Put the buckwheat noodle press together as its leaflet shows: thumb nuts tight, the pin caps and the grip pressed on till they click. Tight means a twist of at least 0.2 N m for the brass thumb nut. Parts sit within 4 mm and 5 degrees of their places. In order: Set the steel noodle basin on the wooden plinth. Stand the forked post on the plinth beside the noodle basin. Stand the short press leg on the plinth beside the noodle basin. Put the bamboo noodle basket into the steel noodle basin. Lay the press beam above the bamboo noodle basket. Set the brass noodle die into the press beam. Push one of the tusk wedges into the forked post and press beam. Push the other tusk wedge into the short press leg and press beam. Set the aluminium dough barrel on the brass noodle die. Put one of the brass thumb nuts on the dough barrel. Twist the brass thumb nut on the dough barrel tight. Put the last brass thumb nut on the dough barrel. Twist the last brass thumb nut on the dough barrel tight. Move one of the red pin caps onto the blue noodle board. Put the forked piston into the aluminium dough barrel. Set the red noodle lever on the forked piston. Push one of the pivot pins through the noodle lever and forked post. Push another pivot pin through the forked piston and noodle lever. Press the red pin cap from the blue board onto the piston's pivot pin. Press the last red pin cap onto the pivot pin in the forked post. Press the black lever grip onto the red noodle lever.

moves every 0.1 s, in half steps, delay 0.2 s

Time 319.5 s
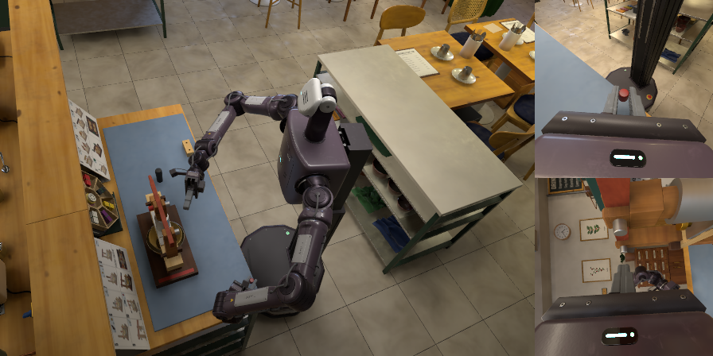C552 R471794428491500400500600500000e503789569 L534856397532552580588514455017e564761349

R499498446 L489408505517512556500
R484498470e483496464 L487406506517514556500
R487498490 L487406506517516556500
L485406506515518559500
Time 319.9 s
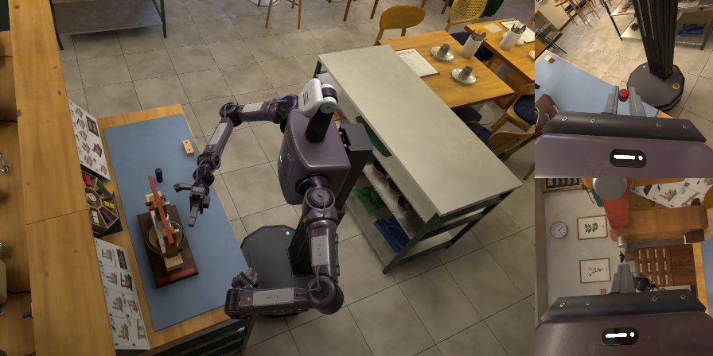C552 R472794414491500400500600500000e499791557 L532836398517552584569554452017e583756348

L482406504513518559500
L478408503513518559500
L474410503513520559500
L470410504513522559500
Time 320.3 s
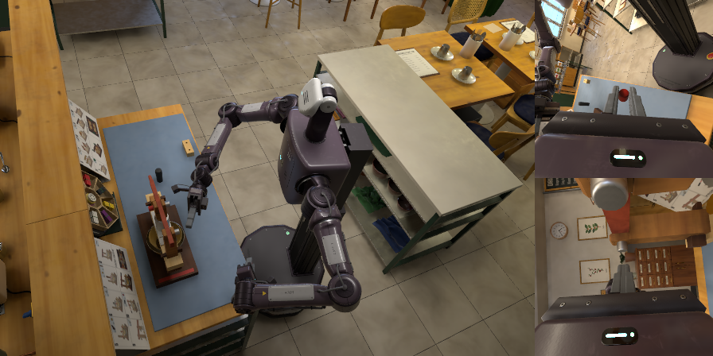C552 R471794414491500400500600500000e499791557 L528816398506549587530582452017e594755349

L466412504511522557500
L460416505509522557500
L456420505509522557500
L450424504507522558500
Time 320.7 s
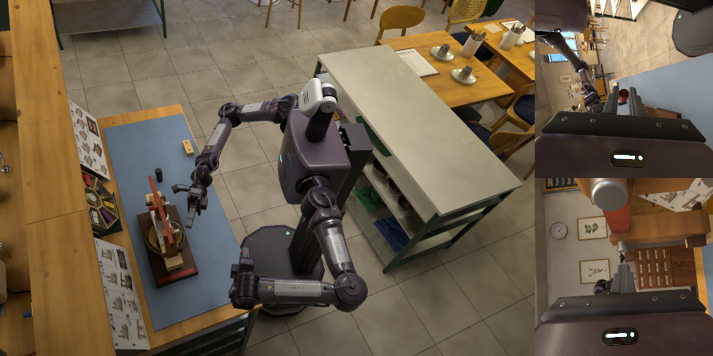C552 R471794414491500400500600500000e499791557 L520797398500543590483589458017e594754349

L442432505507524558500
L436438506507524558500
L430448505505524558500e429474497
L428454505503524558500e424458503
